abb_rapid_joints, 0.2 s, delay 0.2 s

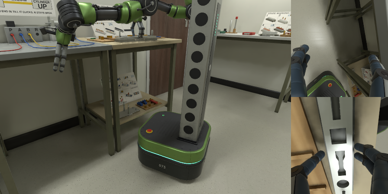R joints -36 -15 122 -33 -86 -125, 370 -84 893, -1 0 -100, -92 40 1, 65, tips 0 -42 146, 12 40 147, -12 40 147. L joints 68 7 80 61 -91 65, 387 587 823, 44 6 -90, 72 -62 31, 126, tips 0 75 145, 12 -74 147, -12 -74 147. Torso joints 679. Base. Camera -309 1108 974, 42 -82 -39, -89 -46 1
T_ROB_R: MoveAbsJ [-35.8,-14.7,122.4,-33.3,-85.8,-124.8], vmax, fine, tool0;
T_ROB_R: g_MoveTo 64.8;
T_ROB_R: Set_thumb [0.0,-41.7,145.7];
T_ROB_R: Set_index [11.5,40.2,146.6];
T_ROB_R: Set_middle [-11.5,40.1,146.6];
T_ROB_L: MoveAbsJ [68.4,7.5,80.1,60.8,-91.0,65.5], vmax, fine, tool0;
T_ROB_L: g_MoveTo 126.1;
T_ROB_L: Set_thumb [0.0,75.2,145.4];
T_ROB_L: Set_index [11.5,-74.1,146.5];
T_ROB_L: Set_middle [-11.5,-74.1,146.5];
Set_torso [678.6];
Set_base [0.0,0.0,0.0];

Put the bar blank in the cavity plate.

T_ROB_R: MoveAbsJ [-29.1,-15.7,128.9,-38.1,-83.3,-118.5], vmax, fine, tool0;
T_ROB_R: g_MoveTo 65.2;
T_ROB_R: Set_thumb [0.0,-41.6,145.7];
T_ROB_R: Set_index [11.5,40.4,146.6];
T_ROB_R: Set_middle [-11.5,40.3,146.6];
